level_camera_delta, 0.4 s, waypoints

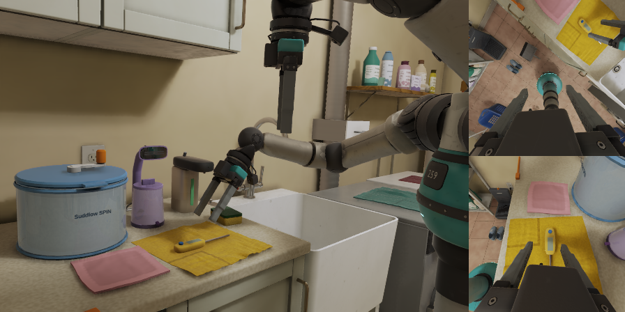R -58 265 868, -47 79 -39, -61 3 79, 58. L 87 26 628, -1 100 0, 5 0 100, 80. Camera 352, 1 13 99, 100 -4 0

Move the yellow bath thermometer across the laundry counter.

R477544493498491508500 L547476478500500499500
